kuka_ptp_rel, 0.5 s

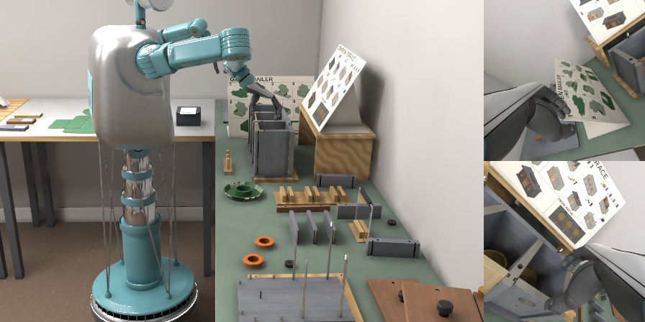R joints 118 44 -125 127 55 -83 112, 454 -241 233, 1 -11 -99, 91 -42 6, 70, tips 15 4 125, 23 89 126, 6 89 125. L joints 69 70 -53 125 62 -82 50, 459 308 302, 0 0 -100, -100 0 0, 22, tips 15 -28 125, 21 -65 126, 4 -65 126. Torso joints 379. Base. Camera -278 -2000 788, 32 88 -36, 94 -34 2

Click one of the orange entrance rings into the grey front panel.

R: PTP_REL {A1 -3.92, A2 19.54, A3 3.27, A4 -8.02, A5 -4.38, A6 9.46, A7 -19.70}
R: GRIP(70.0)
L: PTP_REL {A1 -0.16, A2 -0.01, A3 -0.10, A4 -0.10, A5 -0.14, A6 0.19, A7 -0.02}
L: GRIP(21.7)
SET_torso({t1 1.0})
